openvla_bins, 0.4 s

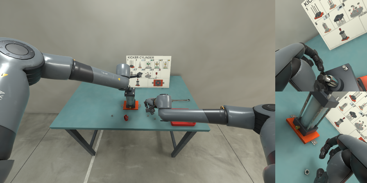R 83 133 703, -1 74 67, -33 -63 70, 12, tips 17 27 107, 26 66 109, 6 43 74, -13 40 67. L -85 -31 721, 0 74 67, 24 65 -72, 2, tips 17 -32 107, 25 -55 108, 6 -45 64, -14 -43 57. Base. Head 0 42. Camera 633, 0 -74 -67

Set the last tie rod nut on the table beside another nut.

128 128 128 128 128 128 31 128 128 128 128 128 128 128 128 128 128 128 128 128 125 125 128 125 125 0 128 130 129 128 127 130 128 128 129 128 128 128 128 128 128 128 128
